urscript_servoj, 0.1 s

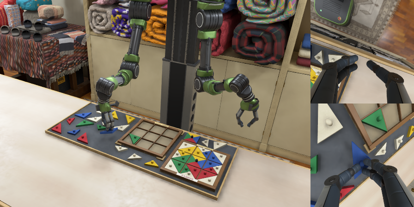R joints -12 26 77 -15 -112 -55, 628 -95 986, 20 34 -92, 42 82 39, 3, tips 0 -12 145, 12 11 148, -12 5 145. L joints 48 0 120 -33 -95 -132, 299 551 1038, 0 0 -100, -28 96 0, 20, tips 0 19 146, 12 -18 146, -12 -18 146. Torso joints 753. Base. Camera 1616 678 1809, -79 -40 -48, -46 89 3
servoj([-0.2015, 0.4522, 1.3510, -0.2641, -1.9569, -0.9659]) # right
rq_move(249) # right
set_thumb([0.000, -0.012, 0.145]) # right
set_index([0.012, 0.011, 0.148]) # right
set_middle([-0.012, 0.005, 0.145]) # right
servoj([0.8364, -0.0041, 2.0972, -0.5821, -1.6577, -2.3013]) # left
rq_move(215) # left
set_thumb([0.000, 0.019, 0.146]) # left
set_index([0.012, -0.018, 0.146]) # left
set_middle([-0.012, -0.018, 0.146]) # left
set_torso([0.753])
set_base([0.000, 0.000, 0.0000])

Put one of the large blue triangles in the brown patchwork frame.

servoj([-0.2836, 0.3454, 1.4977, -0.0506, -1.9595, -0.3991]) # right
rq_move(255) # right
set_thumb([0.000, -0.008, 0.143]) # right
set_index([0.012, 0.004, 0.145]) # right
rq_move(214) # left
set_thumb([0.000, 0.018, 0.145]) # left
set_index([0.012, -0.019, 0.146]) # left
set_middle([-0.012, -0.019, 0.146]) # left
set_base([0.000, 0.000, -0.0001])
